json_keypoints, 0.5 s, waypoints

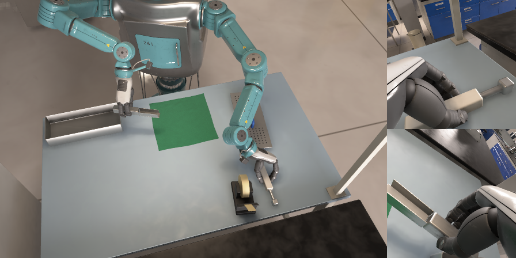R 527 -26 961, 0 0 -100, 100 -1 0, 19, tips 15 30 125, 22 63 125, 4 64 125. L 667 521 840, 46 19 -87, 39 -92 1, 21, tips 15 -26 125, 21 -63 126, 4 -63 126. Base. Camera 1242 353 1935, -56 -10 -82, -17 99 -1
{"right": {"points": [526.2, -25.8, 1081.5, 507.3, -25.3, 961.4, 545.9, -25.8, 961.6], "thumb": [14.6, 29.8, 124.5], "index": [21.7, 62.6, 125.1], "middle": [4.0, 64.0, 124.9]}, "left": {"points": [611.6, 498.3, 944.3, 674.9, 502.1, 840.3, 658.8, 540.1, 840.1], "thumb": [15.0, -26.3, 124.7], "index": [21.0, -62.7, 125.7], "middle": [4.4, -62.7, 125.6]}, "base": [0.0, 0.0, 0.000]}

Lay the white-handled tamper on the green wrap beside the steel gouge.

{"right": {"points": [526.4, -26.0, 1081.7, 515.1, -25.6, 961.7, 538.6, -25.8, 961.7], "thumb": [17.3, 50.8, 117.5], "index": [20.6, 47.0, 119.2], "middle": [4.5, 56.8, 121.9]}, "left": {"points": [611.8, 498.0, 944.0, 671.8, 509.7, 840.1, 662.5, 531.7, 839.9], "thumb": [17.0, -49.6, 117.7], "index": [20.1, -48.5, 120.6], "middle": [4.2, -54.6, 121.8]}}
